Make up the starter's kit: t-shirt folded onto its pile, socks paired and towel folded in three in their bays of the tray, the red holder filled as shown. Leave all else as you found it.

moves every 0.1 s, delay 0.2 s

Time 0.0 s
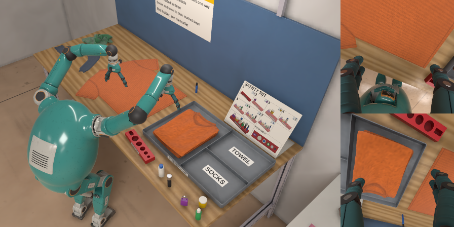C543 R497805603500600500412500548126t500425646i512574647m488574647e462770543 L414814670500600500588500452126t500575645i512426647m488426647e343772689

hold
R500497500e497495500 L500497500
R500491499e493485500 L500491499e503500503
R499483499e491476500 L499483499e504497504
R499476499501500499500e491471501 L499476500501500500500e503490501
R500471499e490470502 L500471499e503485498
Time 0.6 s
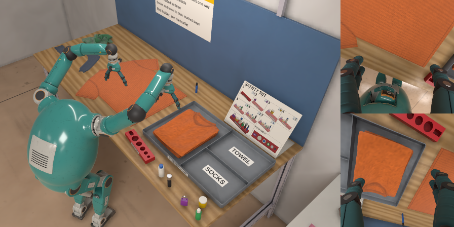C543 R497802603500600499412500548126t500425646i512574647m488574647e460767543 L414811669500600500588500452126t500575645i512426647m488426647e344771690

R500475499e493472502 L500475499e502484497
R500479500e496475501 L500479500e501484498
R500479500e497475500 L500479500500500499500e500483497
R500480500e497475499 L500479500e499482497
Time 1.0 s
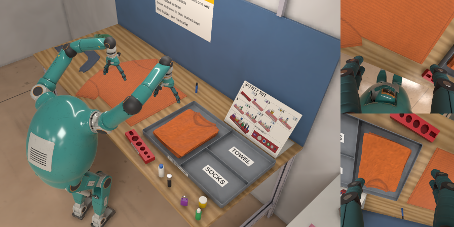C543 R497790602501600500412501547126t500425646i512574647m488574647e456754544 L414799669500600501588500452126t500575645i512426647m488426647e345765689

R500480500e497474500 L500480500500500500500e500483496
R500483501e497474501 L500484500e501485496
R501489502e498475501 L501490501e500488497
R502498502499500501500e499484502 L501499502499500501500
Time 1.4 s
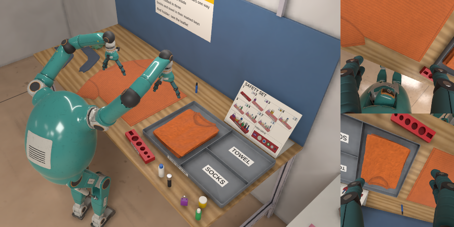C543 R497781602501600500412501548126t500425646i512574647m488574647e455743544 L414790669501600501588500452126t500575645i512426647m488426647e345758687

L501503502
R500502501
hold
hold
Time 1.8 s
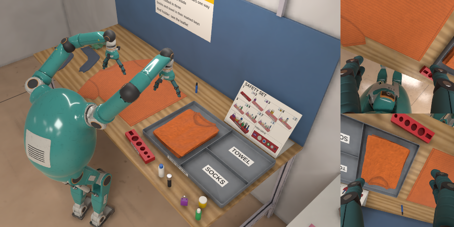C543 R497780603500600499412500547126t500425646i512574647m488574647e455736545 L414790670500600500588500452126t500575645i512426647m488426647e345755687

R500499499
B498502497
B494507492
B489513487
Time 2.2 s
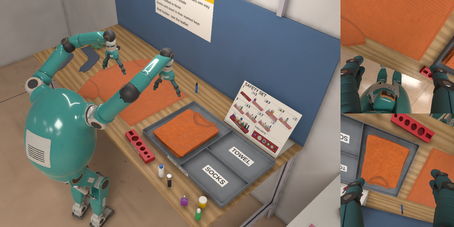C543 R497780603500600499412500548126t500425646i512574647m488574647e454736545 L414789670500600500588500452126t500575645i512426647m488426647e345755687

B484518482
B479523476
B476527472
B474530468
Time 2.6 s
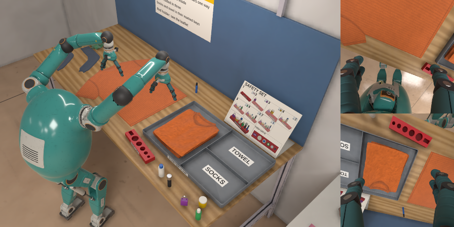C543 R490780595500600499414500552126t500425646i512574647m488574647e447736539 L410789665500600500585500448126t500575645i512426647m488426647e342755685

B472533465
B470536463
B469537462
B468537462
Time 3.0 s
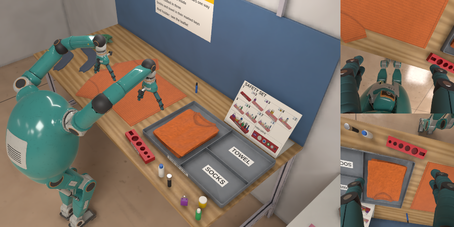C543 R473780576500600500420500560126t500425646i512574647m488574647e425736526 L400789654500600500579500439126t500575645i512426647m488426647e335755682

B469536462
B471534464
B472532466
B474529469
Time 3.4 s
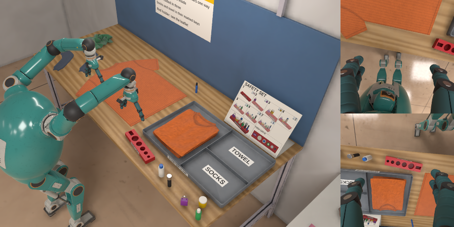C543 R449780557500600500428500569126t500425646i512574647m488574647e396736514 L387789643500600500572500430126t500575645i512426647m488426647e326755678

B478526473
B482522477
B486516482
B490511488
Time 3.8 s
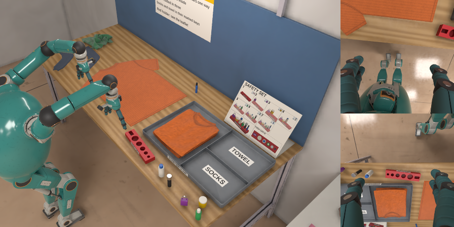C543 R430780545500600500434500575126t500425646i512574647m488574647e372736506 L375789636500600500565500424126t500575645i512426647m488426647e318755677

B494506494
hold
hold
hold
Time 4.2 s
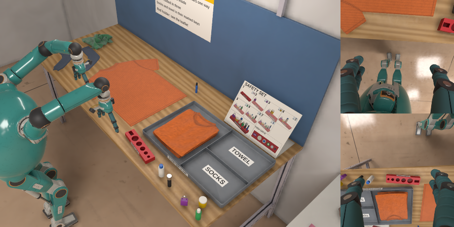C543 R423780541500600500437500577126t500425646i512574647m488574647e362736503 L372789634500600500563500422126t500575645i512426647m488426647e314755676

hold
hold
hold
R501501499
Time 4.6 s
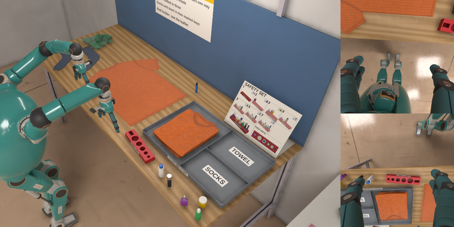C543 R424780541500600499437500577126t500425646i512574647m488574647e362736503 L372789634500600500563500422126t500575645i512426647m488426647e315755676

R501504498502501501500
R502507496504501502500
R503511495505501503500
R504515495507502504500e508515487
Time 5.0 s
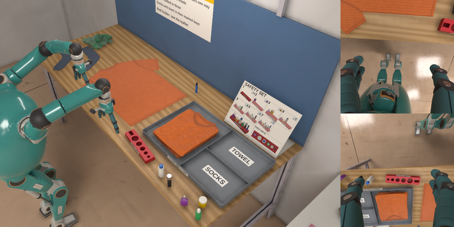C543 R424781541499600501437498578126t500425646i512574647m488574647e362737503 L372789634500600500563500422126t500575645i512426647m488426647e314755676

R504519495509502505500e510520483
R505524497510501506500e512523483
R505528501510501507500e515525485
R504532507511500509500e518529487
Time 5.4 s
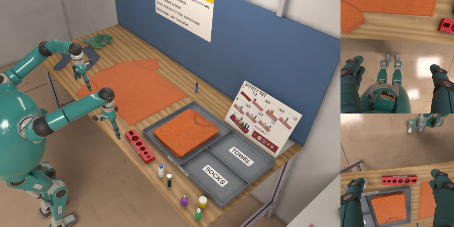C543 R426788539492599513439485578126t500425646i512574647m488574647e365743497 L372789634500600500563500422126t500575645i512426647m488426647e314755676

R503535513512499510500e520532490
R501537521512498510500e523534494
R499537529511496511500e526535499
R496536537510494511500e529534506
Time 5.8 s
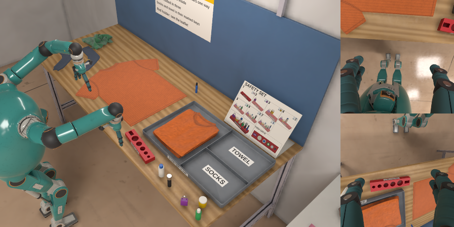C543 R427803544479593530443463573126t500425646i512574647m488574647e373756491 L372789634500600500563500422126t500575645i512426647m488426647e314755676

R493536544509492511500
R492533550507492511500e531531521
R494530552503494509500e531527528
R498528554498496505500e531522536
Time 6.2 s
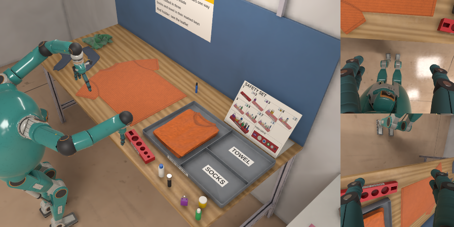C543 R424819561460582540444444560126t500425646i512574647m488574647e385771493 L372789634500600500563500422126t500575645i512426647m488426647e314755676

R503527553493498501500e529516542
R507524553489500498500e526510548
R508520553488502495500e521504550
R507515552487502492500e516499551
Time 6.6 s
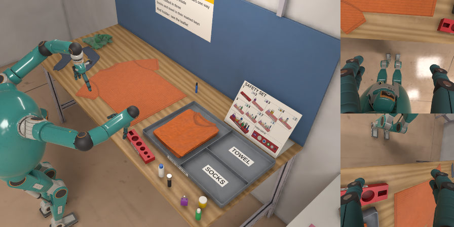C543 R424830585453582532444444561126t500425646i512574647m488574647e399781509 L372789634500600500563500422126t500575645i512426647m488426647e314755676

R506505549488501489500e511491551
R505504545489501487500e506488548
R505499542490502486500e502486545
R505495538491502486500e499486542
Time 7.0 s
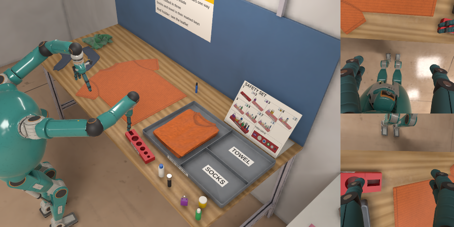C543 R428836607464592516439464571126t500425646i512574647m488574647e407781532 L372789634500600500563500422126t500575645i512426647m488426647e315755676

R505493534493502486500e496485536
R505490529495501486500e495485531
R503490523496501488500e494485525
R503492518496501490500e494488522
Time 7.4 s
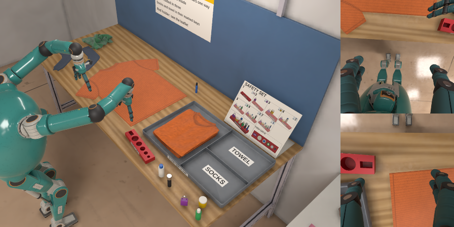C543 R431833623485599505436487576126t500425646i512574647m488574647e407774551 L372789634500600500563500422126t500575645i512426647m488426647e314755676

R503492514498501492500e495491514
R501494509499501495500e497495509
Re498496504
R500499501
